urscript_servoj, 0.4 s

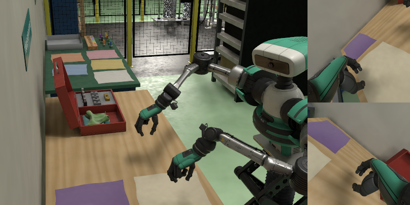R joints 114 54 -108 106 -119 60 -116, 586 -194 144, 6 -1 -100, 100 -2 6, 30, tips 15 24 124, 23 69 125, 6 70 125, -10 40 66, -21 39 60. L joints 85 55 -76 113 58 -70 49, 539 151 129, 0 -1 -100, -98 20 0, 31, tips 15 -24 124, 24 -70 125, 6 -70 125, -10 -41 66, -21 -39 60. Torso joints 232. Base. Camera 961 1219 951, -25 -88 -41, -96 26 2
servoj([1.9830, 0.9421, -1.8921, 1.8550, -2.0751, 1.0411, -2.0279]) # right
rq_move(175) # right
set_thumb([0.015, 0.024, 0.124]) # right
set_index([0.023, 0.069, 0.125]) # right
set_middle([0.006, 0.070, 0.125]) # right
set_ring([-0.010, 0.040, 0.066]) # right
set_little([-0.021, 0.039, 0.060]) # right
servoj([1.4827, 0.9592, -1.3239, 1.9726, 1.0098, -1.2232, 0.8572]) # left
rq_move(174) # left
set_thumb([0.015, -0.024, 0.124]) # left
set_index([0.024, -0.070, 0.125]) # left
set_middle([0.006, -0.070, 0.125]) # left
set_ring([-0.010, -0.041, 0.066]) # left
set_little([-0.021, -0.039, 0.060]) # left
set_torso([0.232])
set_base([0.000, 0.000, 0.0000])

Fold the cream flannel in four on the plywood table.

servoj([1.9811, 0.9490, -1.8928, 1.8533, -2.0734, 1.0340, -2.0337]) # right
set_middle([0.006, 0.070, 0.126]) # right
servoj([1.4853, 0.9494, -1.3255, 1.9704, 1.0059, -1.2306, 0.8618]) # left
rq_move(173) # left
set_base([0.001, 0.059, -0.0026])
